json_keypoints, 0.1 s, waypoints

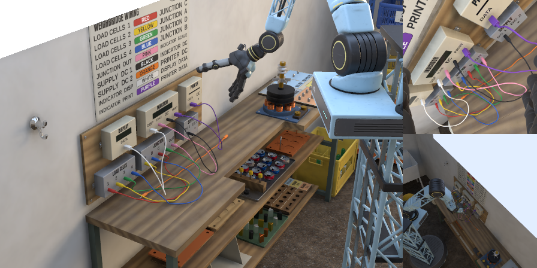R 492 -413 1175, 71 -19 -68, -71 -25 -66, 152, tips 0 -93 176, 30 91 178, 0 90 178, -30 91 178. Base. Camera 536 1766 2041, 1 -89 -45, -100 -1 1
{"arm": {"points": [406.7, -390.0, 1256.8, 552.4, -391.8, 1232.5, 430.9, -434.3, 1118.0], "thumb": [0.0, -92.5, 176.1], "index": [30.3, 90.8, 177.8], "middle": [0.0, 90.1, 178.3], "ring": [-30.3, 90.7, 178.1]}, "base": [0.0, 0.0, 0.000]}

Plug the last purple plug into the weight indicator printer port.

{"arm": {"points": [421.6, -388.0, 1243.9, 567.6, -388.8, 1221.3, 447.6, -431.3, 1105.1], "thumb": [0.0, -92.8, 176.0], "index": [30.3, 90.9, 178.2], "middle": [0.0, 89.9, 177.7], "ring": [-30.3, 90.8, 178.0]}}
